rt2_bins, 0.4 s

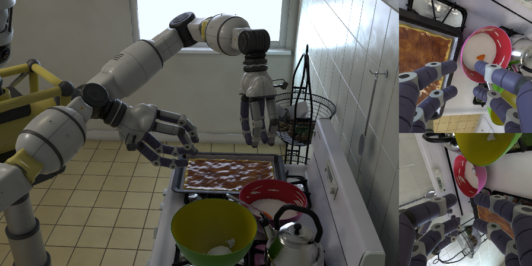R 531 430 305, 49 68 -54, -50 -29 -81, 33, tips 30 -29 235, 29 30 234, -29 29 235, -29 -29 234. L 588 709 266, 30 -16 -94, 84 -43 34, 34, tips 30 30 235, 29 -29 234, -29 -30 234, -29 29 234. Camera 1507 -308 1038, -68 55 -48, 63 77 -1

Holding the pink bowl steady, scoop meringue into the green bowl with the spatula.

0 128 128 128 128 128 128 212 128 128 128 128 128 128 128 128 128 128 128 128 127 128 128 128 128 128 212 128 128 128 128 128 128 128 128 128 128 128 128
